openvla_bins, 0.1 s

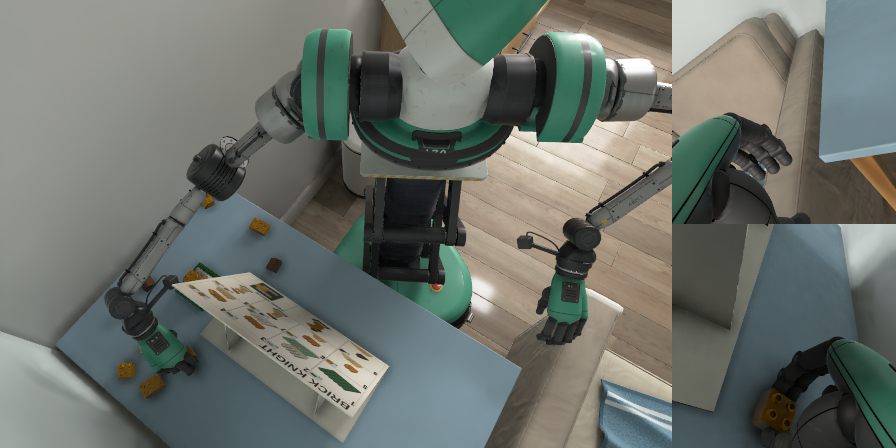R -354 309 1032, 3 46 89, 67 65 -36, 28, tips 15 25 124, 23 68 125, 6 69 125, -10 41 65, -22 39 59. L 450 216 959, 0 60 80, 16 -79 59, 46, tips 15 -17 124, 21 -77 125, 4 -78 125, -12 -78 122, -27 -80 109. Base. Camera 1782, -4 -46 -89

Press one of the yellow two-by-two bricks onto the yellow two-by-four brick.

128 128 128 128 128 128 30 129 133 126 128 125 127 128 126 127 128 128 128 128 129 128 128 128 128 128 128 128 122 128 128 128 128 128 128 128 128 128 128 128 128 128 128 128 128 128 128
